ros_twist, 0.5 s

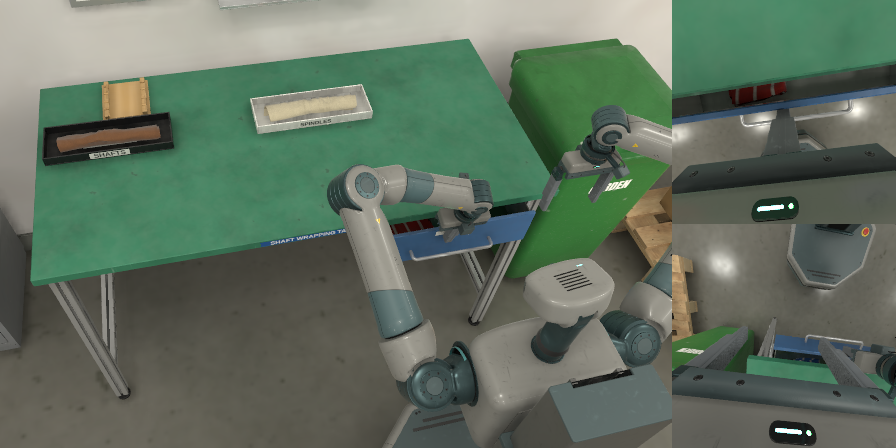R 435 -255 1010, 0 1 -100, 0 100 1, 127. L 521 -4 805, 24 0 -97, 0 -100 0, 0. Base. Camera -380 605 2195, 58 -18 -80, -23 -97 5

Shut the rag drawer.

right_twist: {linear: {x: 0.000, y: 0.000, z: 0.000}, angular: {x: 0.00, y: 0.00, z: 0.00}}
right_gripper: {position: 0.128}
left_twist: {linear: {x: 0.018, y: 0.000, z: 0.000}, angular: {x: 0.00, y: 0.00, z: 0.00}}
left_gripper: {position: 0.000}
cmd_vel: {linear: {x: 0.000, y: 0.000}, angular: {z: 0.000}}
